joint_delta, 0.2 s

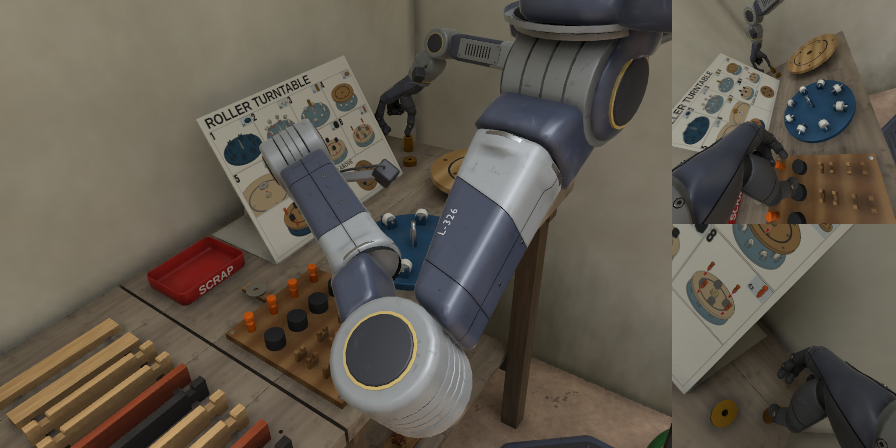R joints 29 55 -36 42 45 -58 -28, 688 -308 865, 0 0 -100, 95 30 0, 38, tips 15 20 124, 24 73 126, 6 73 125, -10 40 66, -21 39 59. L joints 84 58 -91 112 80 -69 -34, 396 218 932, 0 0 -100, -53 84 0, 17, tips 15 -24 124, 15 -70 126, 6 -43 74, -10 -40 66, -21 -39 59. Torso joints 613. Base. Camera -106 714 1413, 61 -59 -53, -74 -67 -9

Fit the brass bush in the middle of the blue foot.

R526494507508508488472501t500500500i500500500m500501500r500500500l499500500 L500500500499500500500501t500500500i500500500m500500500r500500500l500500500 B500500500
